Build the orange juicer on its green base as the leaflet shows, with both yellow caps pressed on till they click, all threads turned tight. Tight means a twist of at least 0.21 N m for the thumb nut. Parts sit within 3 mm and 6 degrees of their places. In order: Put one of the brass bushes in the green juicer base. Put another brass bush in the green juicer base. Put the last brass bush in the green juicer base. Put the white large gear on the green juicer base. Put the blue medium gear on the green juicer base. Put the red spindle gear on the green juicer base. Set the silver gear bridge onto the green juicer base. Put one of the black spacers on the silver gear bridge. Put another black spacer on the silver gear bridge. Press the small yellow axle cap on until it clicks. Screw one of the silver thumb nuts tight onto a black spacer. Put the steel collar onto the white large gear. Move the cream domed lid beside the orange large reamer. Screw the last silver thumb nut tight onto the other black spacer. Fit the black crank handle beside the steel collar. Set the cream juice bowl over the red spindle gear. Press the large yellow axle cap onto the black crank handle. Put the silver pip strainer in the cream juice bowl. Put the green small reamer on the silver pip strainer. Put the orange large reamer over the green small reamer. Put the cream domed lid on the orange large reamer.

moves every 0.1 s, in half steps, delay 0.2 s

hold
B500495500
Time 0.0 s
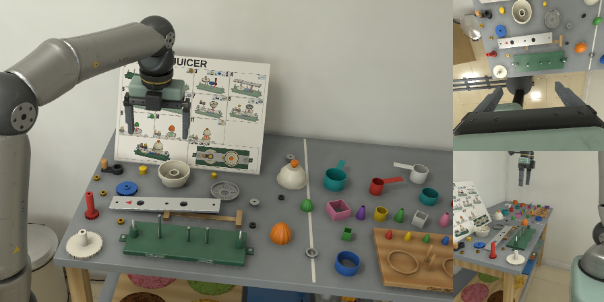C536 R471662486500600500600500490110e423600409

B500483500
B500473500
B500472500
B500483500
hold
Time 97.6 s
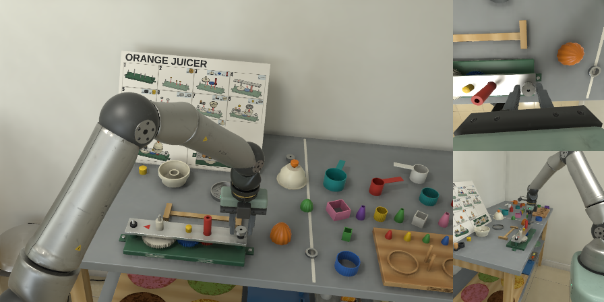C536 R521731481501600500600499507034e465620433

R500500500500388500500
R500500500500388500500
R500500500500390500500
R500500500500398500500
R500500500500436500500
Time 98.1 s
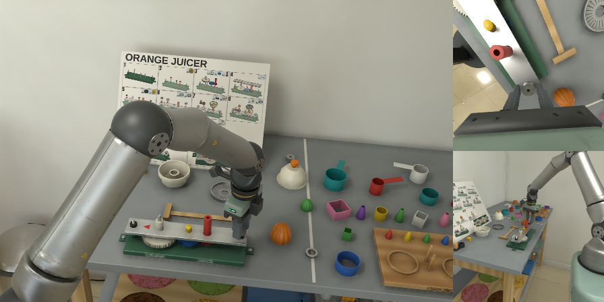C536 R522731481500600500541500591034e471620427

hold
hold
hold
R500500500500500500483
hold
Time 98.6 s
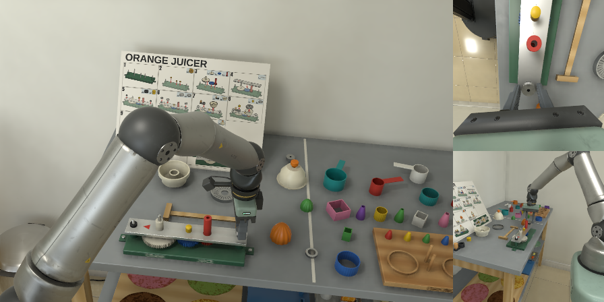C536 R522731481500600500493500600034e474620424

hold
hold
R500500500500508500500
R500500500500548500500
R500502500500590500500
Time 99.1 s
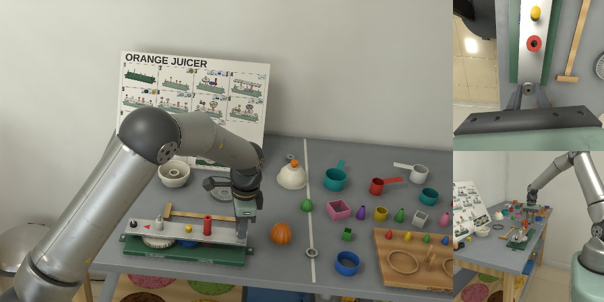C536 R522731481500600500493500600026e474620424

R500502500500608500500
R500502500500612500500
R500502500500612500500
R500502500500610500500
R500502500500610500500
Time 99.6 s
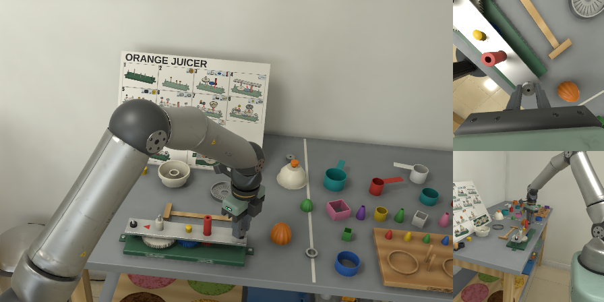C536 R522731481500600500574500568026e469620429

R500502500500612500500
R500502500500612500500
R500502500500612500500
R500502500500612500500
R500502500500612500500
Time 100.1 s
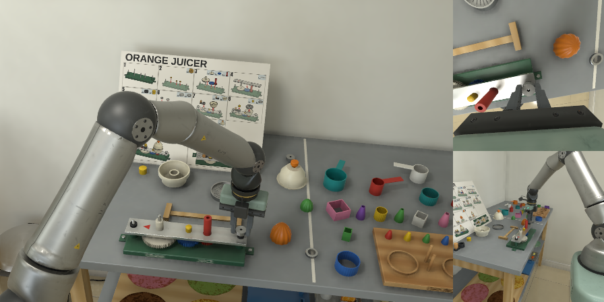C536 R521731481500600500595500468026e463620435

R500502500500610500500
R500502500500612500500
R500502500500612500500
R500502500500612500500e471512533
R500502500500612500500
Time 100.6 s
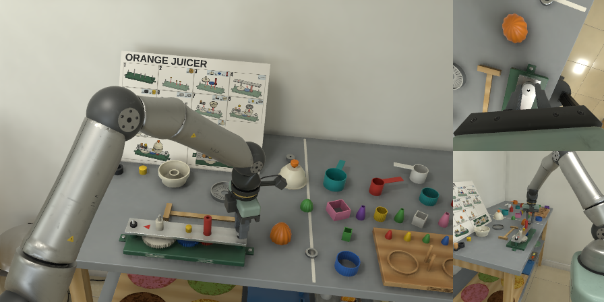C536 R521731481500600500516500401026e457622442

R500502500500610500500
R500502500500610500500
R500502500500612500500
R500502500500612500500
R500502500500612500500
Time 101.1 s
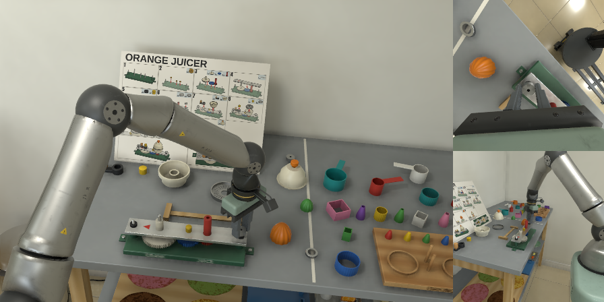C536 R522731481500600500421500439026e450626451

R500502500500610500500
R500502500500604500500
R500502500500564500500
R500502500498520501500
hold
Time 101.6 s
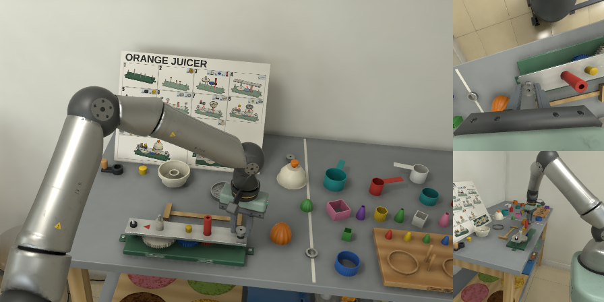C536 R522731481500600501406500534026e444631458

R500502500500500500500
hold
R500502500500500500510
R500502500500500500508
hold
hold
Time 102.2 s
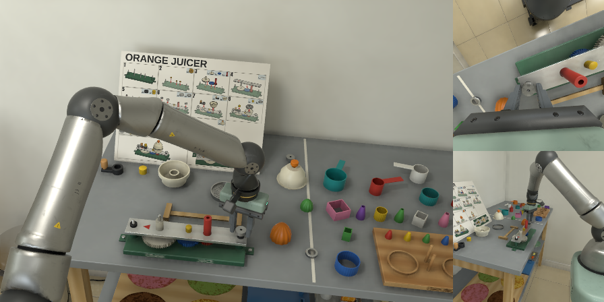C536 R522731481500600500407500537035e444632459

R500500500500492500500
R500498500500452500500
R502498499500410500500
R502498499500392500500
R500500500500388500500
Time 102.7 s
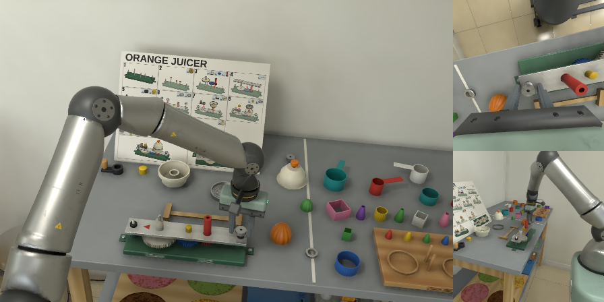C536 R521731481500600500401500512034e445631458

R500500500500388500500e517482475
R500500500500388500500
R498500501500388500500
R500498500500390500500
R500500500500388500500
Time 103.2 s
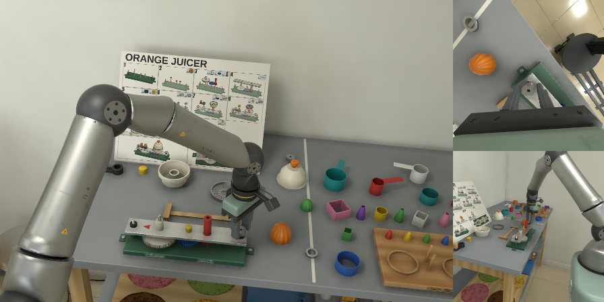C536 R522731481500600500442500419034e451626450

R500500500500390500500
R499500498500390500500
R500500500500388500500
R500500500500388500500
R500500500500390500500
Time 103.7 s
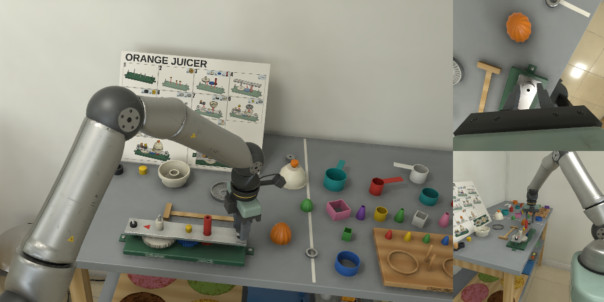C536 R521731481500600500544500410034e457622442

R500500500500390500500
R500500500500388500500
R500500500500388500500
R500500500500388500500
R500500500500390500500
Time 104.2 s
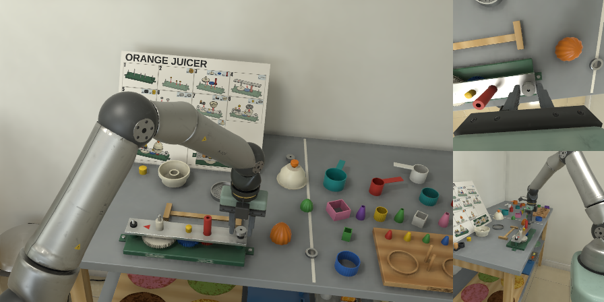C536 R521731481500600500600500496034e464620435

R500500500500390500500
R500500500500388500500
R500500500500388500500
R500500500500390500500
R500500500500396500500
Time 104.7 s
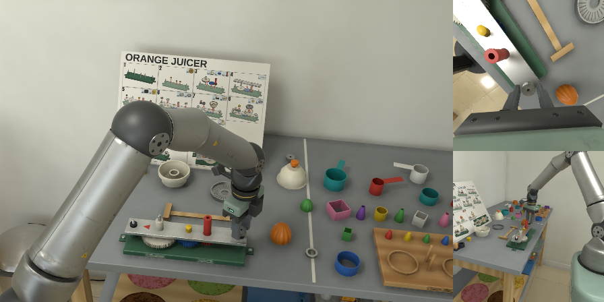C536 R521731481500600500551500586034e471620428

R500500500500436500500
hold
hold
hold
R500500500502500499483
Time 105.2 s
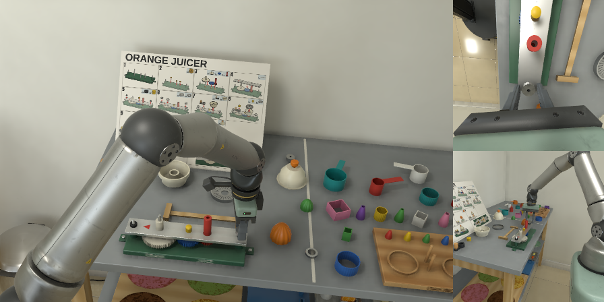C536 R521731481500600500492500600034e475621423

hold
R500500500500500500500
hold
R500500500500508500500
R500500500500548500500
R500500500500590500500e476496526
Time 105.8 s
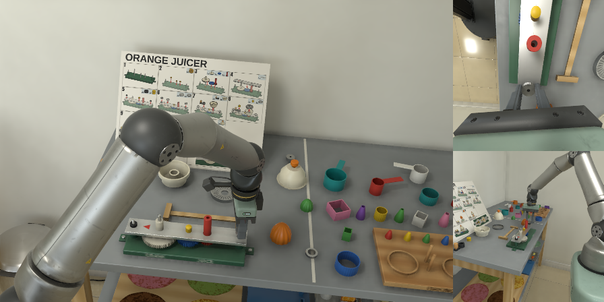C536 R521731481500600500492500600026e475620423

R500500500500608500500
R500500500500612500500
R500500500500612500500
R500500500500612500500
R500500500500612500500
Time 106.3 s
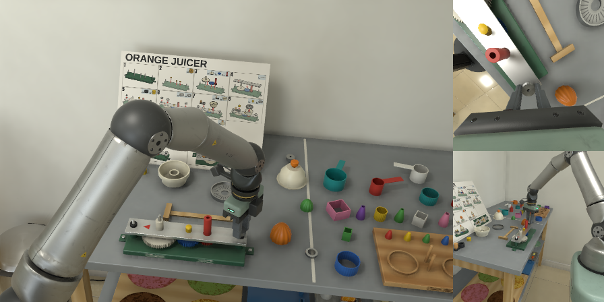C536 R521731481500600500566500575026e470620429

R500500500500610500500
R500500500500610500500
R500500500500612500500
R500500500500612500500
R499500498500612500500
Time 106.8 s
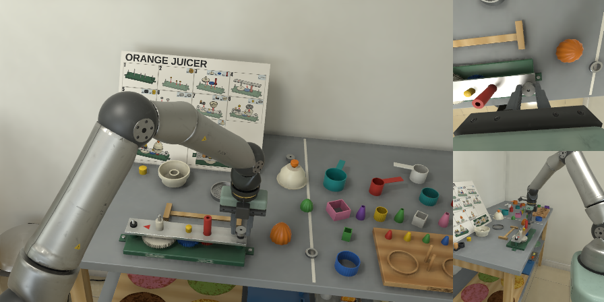C536 R522731481500600500598500478026e463620435

R500500500500612500500
R500500500500612500500
R500500500500610500500
R500500500500610500500
R500500500500612500500
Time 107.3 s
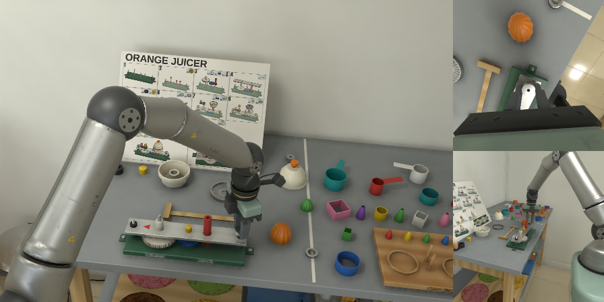C536 R522731481500600500526500404026e457622443

R500500500500612500500e473516532
R500500500500612500500
R500500500500612500500
R500500500500610500500
R500500500500612500500
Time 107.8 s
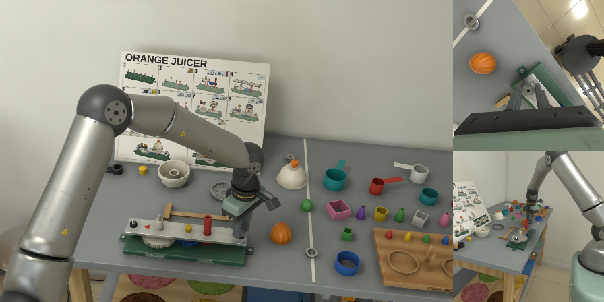C536 R522731481500600500428500431026e450626451

R500500500500612500500
R500500500500604500500
R500500500500564500500
hold
hold
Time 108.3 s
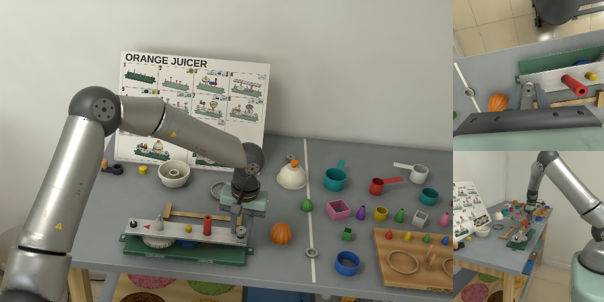C536 R521731481500600500404500529026e444631458

hold
R500500500499500498510
R500500500499500498508
R500500500500500500500
hold
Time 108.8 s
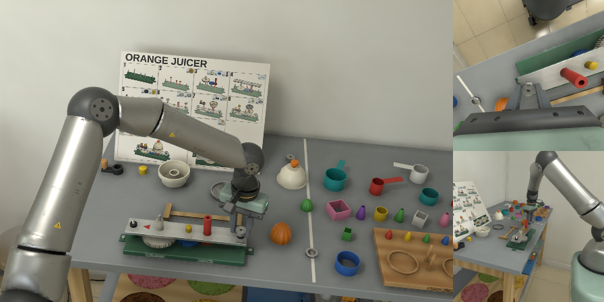C536 R522731481500600500407500537036e443632459

R500500500500474500500
R500500500500428500500
R501500497500398500500e518482477
R500500500500390500500
R498500501500388500500
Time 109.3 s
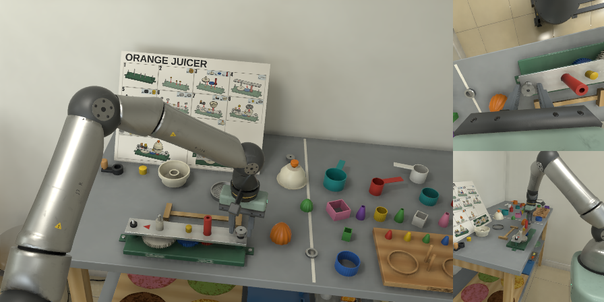C536 R522731481500600500401500512034e445630457

R500498500500388500500
R500500500500390500500
R500500500500390500500
R502500499500388500500
R500500500500388500500
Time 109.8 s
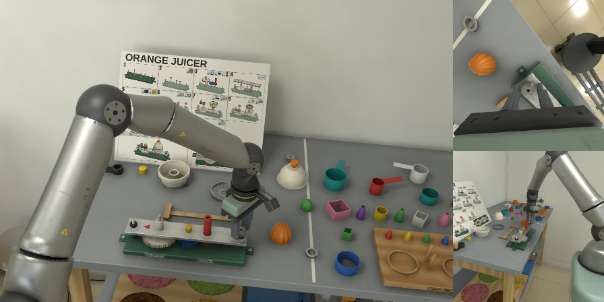C536 R521731481500600500442500419034e451625449

R500500500500388500500
R500500500500390500500
R500498500500390500500
R500500500499390498500
R500500500499390498500
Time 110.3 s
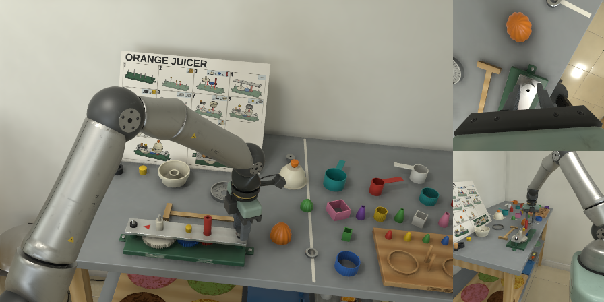C536 R522731481500600500544500410034e458622441

R500500500500388500500
R500500500498388501500
R500500500498388501500
R500500500500390500500
R500500500500390500500
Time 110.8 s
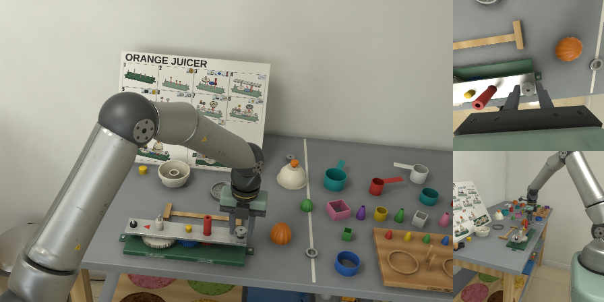C536 R522731481500600500600500496034e465620434

R500500500500388500500
R500500500500388500500
R499500498500388500500
R500500500500388500500
R500500500500414500500e514502487
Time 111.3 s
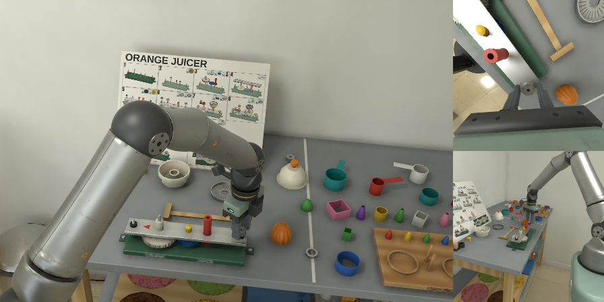C536 R522731481500600500551500586034e471620427

R500500500500460500500
hold
hold
hold
R500500500500502500483
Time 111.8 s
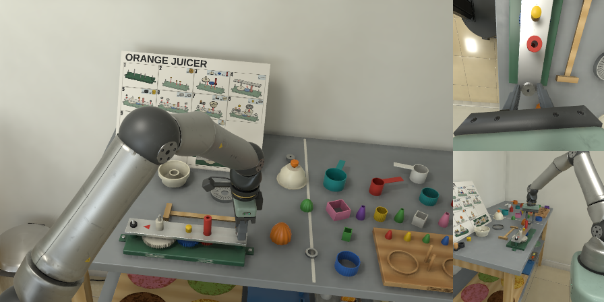C536 R521731481500600500492500600034e474620424

hold
hold
hold
R500500500500526500500
R500500500500572500500
R500500500500600500500
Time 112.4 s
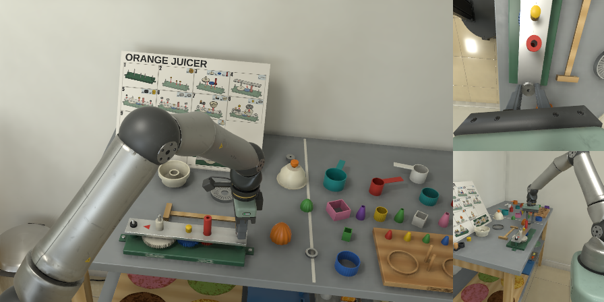C536 R522731481500600500493500600026e474620424

R500500500500610500500
R500500500500612500500
R500500500500612500500
R500500500500610500500
R500500500500610500500
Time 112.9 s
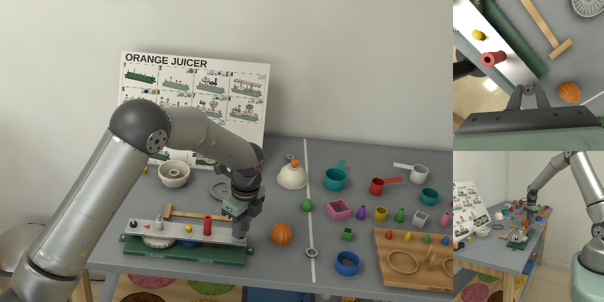C536 R522731481500600500574500568026e469620430

R500500500500612500500
R500500500500612500500
R500500500500612500500
R500500500500612500500
R500500500500612500500
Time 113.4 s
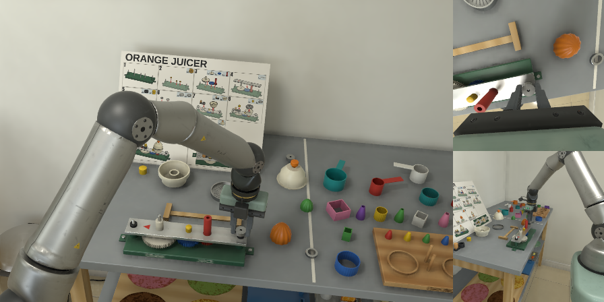C536 R522731481500600500595500467026e463620436

R500500500500610500500
R500500500500610500500
R500500500500612500500
R500500500500612500500
R500500500500612500500
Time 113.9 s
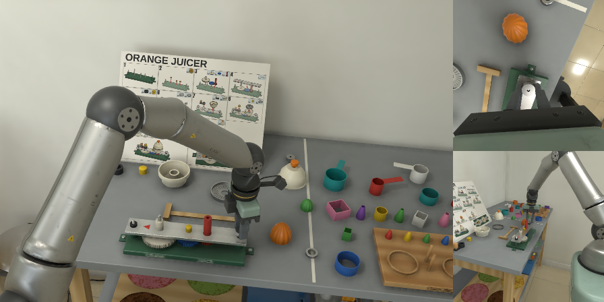C536 R522731481500600500517500401026e456622443

R500500500500612500500e472518534
R500500500500610500500
R500500500500610500500
R500500500500612500500
R500500500500612500500
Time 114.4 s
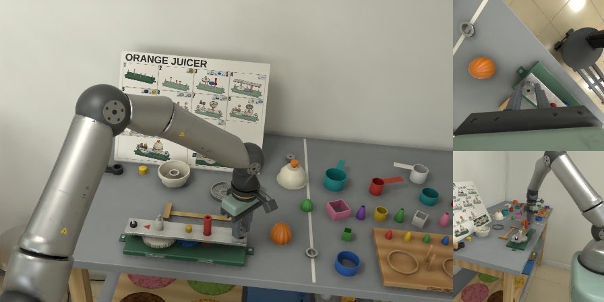C536 R522732481500600500421500439026e449626452

R500500500500612500500
R500500500500586500500
R500500500500540500500
hold
hold
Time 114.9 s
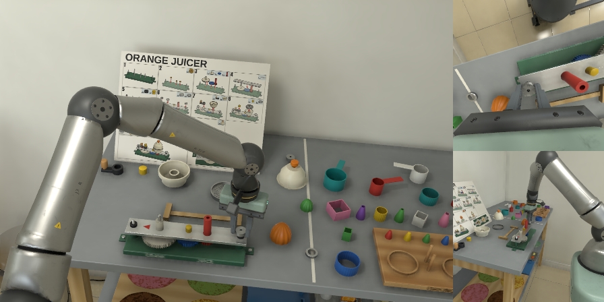C536 R522732481500600500406500533026e444632459

R500500500500498500510
R500500500500498500508
hold
hold
R500500500500492500500
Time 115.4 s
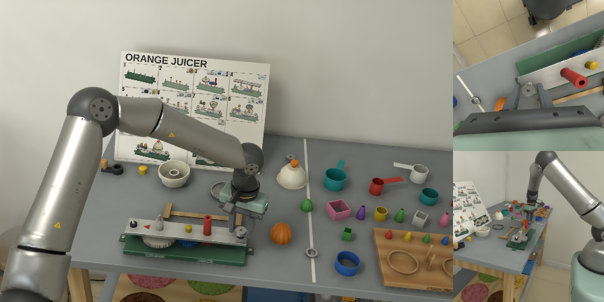C536 R522732481500600500407500537034e443632459

R500500500500454500500
R499500498498410501500
R502500499500392500500
R500500500500388500500
R500498500500388500500
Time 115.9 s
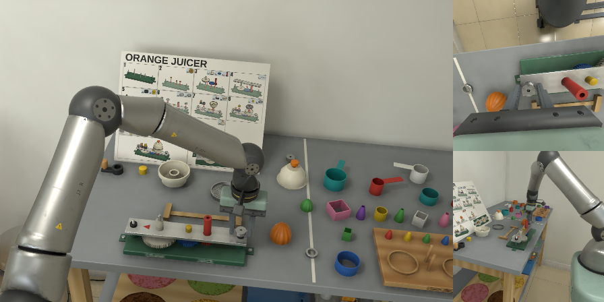C536 R521732481500600500400500502034e446630457

R500500500500390500500
R500500500500388500500
R500500500500388500500e518488477
R500500500500390500500
R498500501500390500500
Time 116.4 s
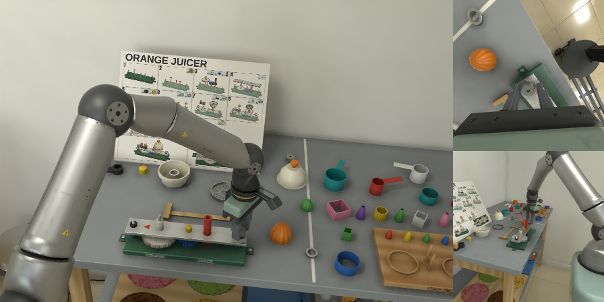C536 R522732481500600500451500413034e452624448

R500498500500388500500
R500500500500388500500
R500500500500390500500
R500500500500388500500
R500500500500388500500
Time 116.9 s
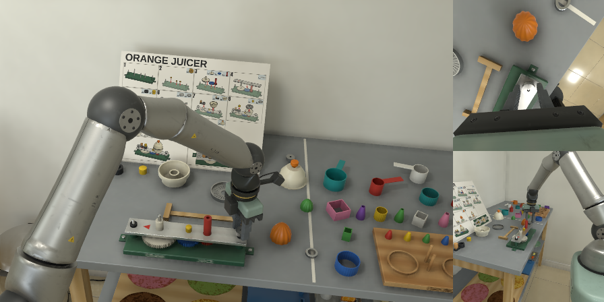C536 R521732481500600500553500415034e458621441

R500500500500388500500
R500500500500388500500
R500500500500390500500
R500500500500390500500
R500500500499388498500
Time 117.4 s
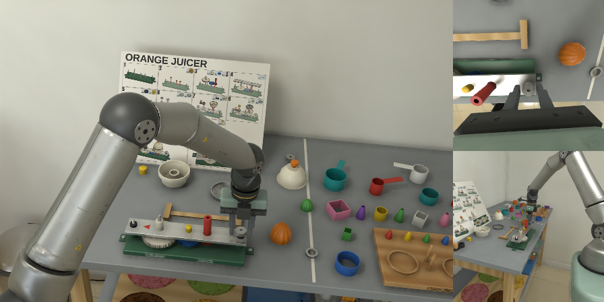C536 R521732481500600500600500507034e465620434

R500500500499388498500
R500500500500388500500
R502500499500390500500
R500500500500398500500
R498500501500436500500
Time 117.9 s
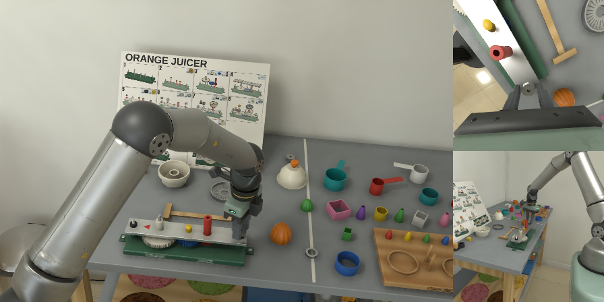C536 R521732481500600500541500591034e472620427

R500500500
R500500500500498500500
hold
R500500500500500500483
hold
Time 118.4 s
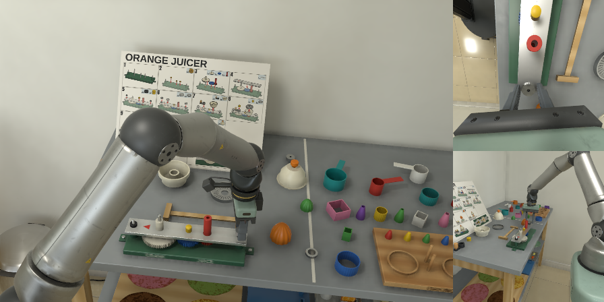C536 R521732481500600500492500600034e475620424

hold
hold
R500500500500508500500
R500500500500546500500
R500500500500588500500
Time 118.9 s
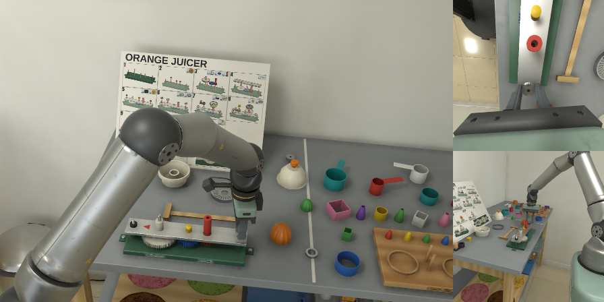C536 R521732481500600500493500600026e475620424

R500500500500606500500
R500500500500608500500
R500500500500608500500
R500500500500608500500
R500500500500608500500
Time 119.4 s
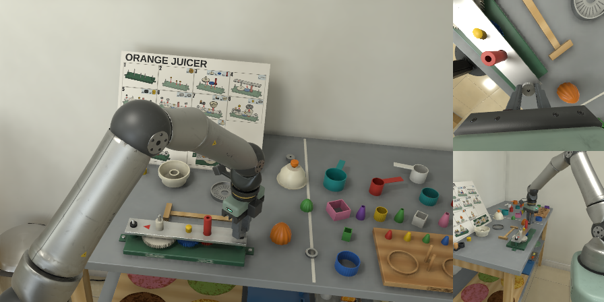C536 R521732481500600500572500570026e470620428

R500500500500608500500
R500500500500606500500e474502529
R500500500500606500500
R500500500500608500500
R500500500500608500500
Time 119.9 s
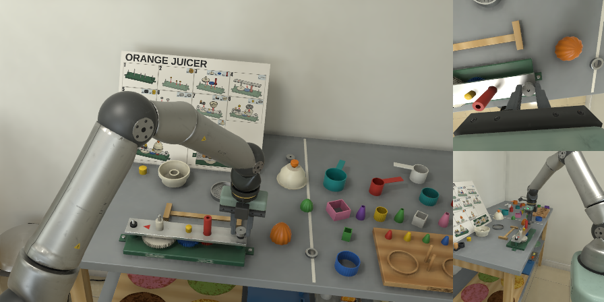C536 R522732481500600500597500474026e464620435

R500500500500608500500
R500500500500608500500
R500500500500608500500
R500500500500608500500
R500500500500608500500
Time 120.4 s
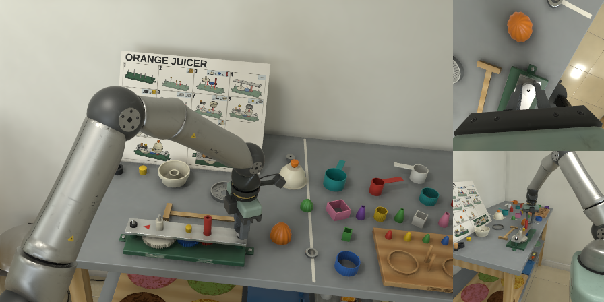C536 R522732481500600500526500403026e457622443

R500500500500608500500
R500500500500608500500
R500500500500606500500
R500500500500606500500
R500500500500608500500e473522532
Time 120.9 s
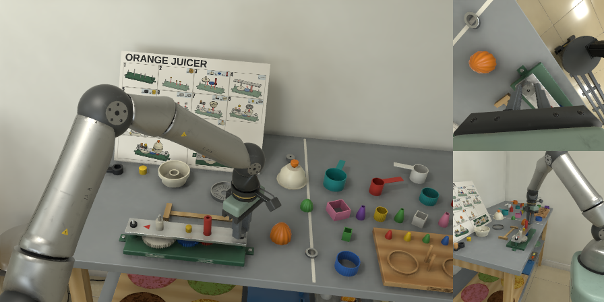C536 R522732481500600500429500429026e451625450

R500500500500608500500
R500500500500604500500
R500500500500582500500
R500500500500554500500
R500500500500528500500
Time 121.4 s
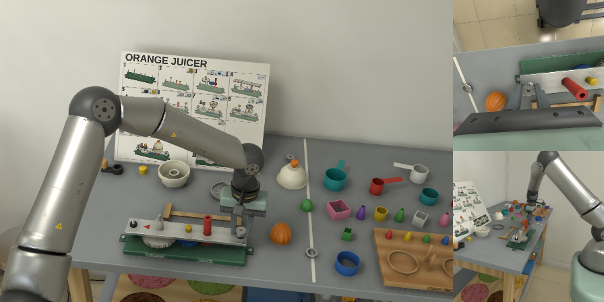C536 R522732481500600501402500519027e445631458

R499500498498510501500
hold
hold
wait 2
R499500498500512500500
R499500498500522500500
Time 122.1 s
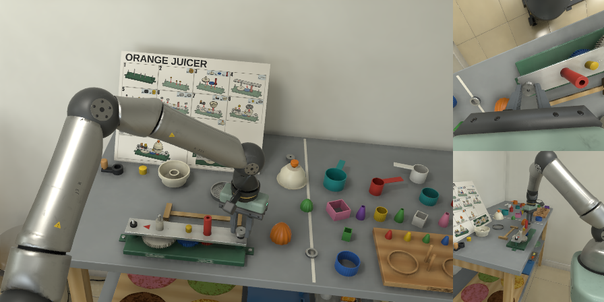C536 R522732481500600500407500537027e443633460

R500500500500524500500
R500500500500524500500
hold
R500500500500506500500
hold
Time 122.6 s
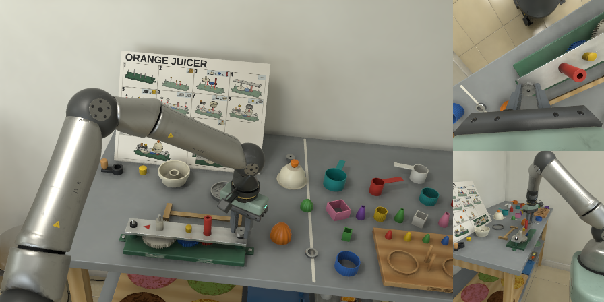C536 R521732481500600500415500552026e442634461

hold
R500500500500512500500
R500500500500522500500
R500500500500526500500
R500500500500526500500
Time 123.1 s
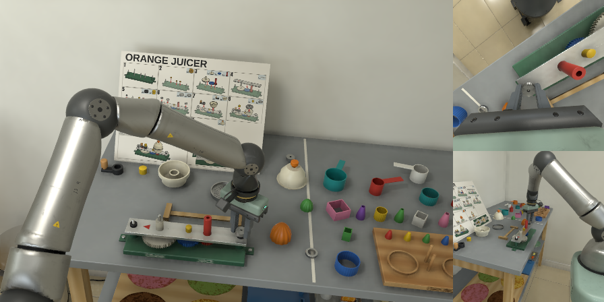C536 R521732481500600500417500556026e442634461

R500502500500518500500
hold
hold
R500500500500502500510
hold
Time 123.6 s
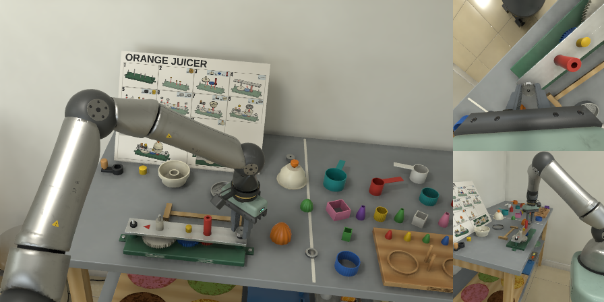C536 R521732481500600500427500568027e441635462

hold
hold
hold
R500488500
R500474500
